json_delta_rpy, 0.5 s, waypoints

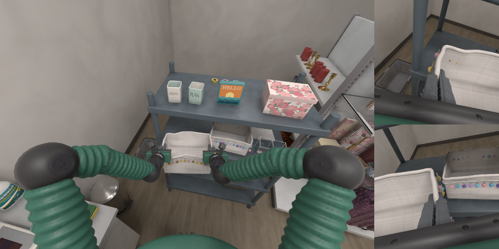R 597 -130 279, 86 0 -51, 0 -100 0, 2. L 604 129 280, 86 -3 -51, -4 -100 0, 2. Base. Head 0 45. Camera 116 0 932, 71 0 -70, 0 -100 0

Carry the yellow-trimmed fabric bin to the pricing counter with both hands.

{"right": {"position": {"x": -22.1, "y": -1.9, "z": 13.2}, "rotation": {"roll": 0.0, "pitch": 0.8, "yaw": 2.0}, "grip": 0.01}, "left": {"position": {"x": -28.8, "y": 1.0, "z": 12.2}, "rotation": {"roll": 0.0, "pitch": 0.5, "yaw": 0.0}, "grip": 0.00}, "base": {"forward": -0.1, "left": -0.1, "turn_left": 0.0}, "head": {"pan": 0.1, "tilt": 0.1}}
